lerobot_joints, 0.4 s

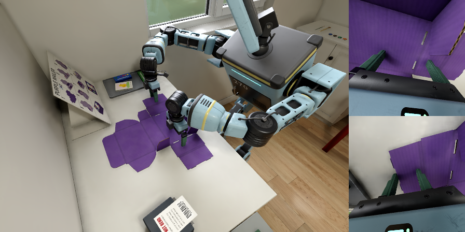R joints 136 62 -104 105 98 -82 49, 506 -332 836, 1 8 -100, 12 99 8, 48. L joints 122 2 -87 69 -93 92 -119, 562 -35 835, 1 0 -100, 11 99 0, 109. Torso joints 303. Base. Camera 872 386 1512, -40 -56 -72, -81 59 -1
{"right_j1.pos": 135.8, "right_j2.pos": 62.0, "right_j3.pos": -104.5, "right_j4.pos": 105.5, "right_j5.pos": 97.6, "right_j6.pos": -81.7, "right_j7.pos": 49.2, "right_grip.pos": 44, "left_j1.pos": 122.2, "left_j2.pos": 2.4, "left_j3.pos": -86.7, "left_j4.pos": 69.4, "left_j5.pos": -92.7, "left_j6.pos": 92.4, "left_j7.pos": -119.5, "left_grip.pos": 99, "t1.pos": 303.4, "forward.pos": 0.0, "left.pos": 0.0, "turn_left.pos": 0.0}

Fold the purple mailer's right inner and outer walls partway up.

{"right_j1.pos": 137.0, "right_j2.pos": 62.8, "right_j3.pos": -100.1, "right_j4.pos": 104.3, "right_j5.pos": 104.1, "right_j6.pos": -81.9, "right_j7.pos": 47.2, "right_grip.pos": 42, "left_j1.pos": 121.5, "left_j2.pos": 2.1, "left_j3.pos": -87.4, "left_j4.pos": 68.8, "left_j5.pos": -93.1, "left_j6.pos": 91.9, "left_j7.pos": -119.8, "left_grip.pos": 100, "t1.pos": 303.1, "forward.pos": 0.0, "left.pos": 0.0, "turn_left.pos": 0.0}
